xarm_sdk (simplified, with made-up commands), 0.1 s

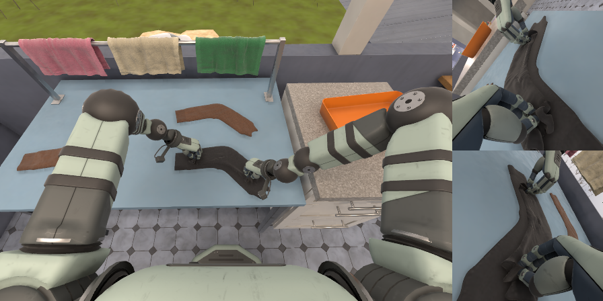R 429 -96 817, 0 0 -100, 74 67 0, 0, tips 13 40 101, 19 49 106, 5 49 106, -11 44 103. L 515 130 818, 1 0 -100, -13 99 0, 0, tips 16 -42 101, 19 -53 107, 4 -45 105, -10 -42 103. Base. Head 0 57. Camera 125 -1 1477, 54 0 -84, 0 -100 0
right.set_servo_cartesian([428.8, -95.8, 817.3, 180.0, -0.2, 131.9])
right.set_gripper_position(0)
right.move_thumb(12.8, 40.3, 100.6)
right.move_index(18.9, 49.2, 105.6)
right.move_middle(4.7, 49.0, 105.8)
right.move_ring(-10.5, 43.9, 102.7)
left.set_servo_cartesian([514.6, 130.4, 818.1, -179.7, 0.4, -172.8])
left.set_gripper_position(0)
left.move_thumb(16.2, -41.6, 100.9)
left.move_index(18.7, -53.0, 106.7)
left.move_middle(3.8, -44.8, 105.1)
left.move_ring(-10.5, -42.4, 102.5)
base.move(0.0, 0.0, 0.0)
head.move(0.0, 57.3)

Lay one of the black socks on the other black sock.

right.set_servo_cartesian([428.9, -95.7, 817.0, 180.0, -0.3, 131.9])
right.set_gripper_position(422)
right.move_thumb(12.8, 7.2, 104.6)
right.move_index(17.9, 71.2, 105.6)
right.move_middle(3.7, 70.0, 105.8)
right.move_ring(-10.5, 71.9, 102.7)
left.set_servo_cartesian([514.5, 130.6, 817.1, -179.7, 0.3, -172.7])
left.set_gripper_position(418)
left.move_thumb(12.2, -7.6, 104.9)
left.move_index(17.7, -72.0, 105.7)
left.move_middle(3.8, -70.8, 106.0)
left.move_ring(-11.5, -69.4, 103.5)
base.move(0.0, 0.1, 0.0)
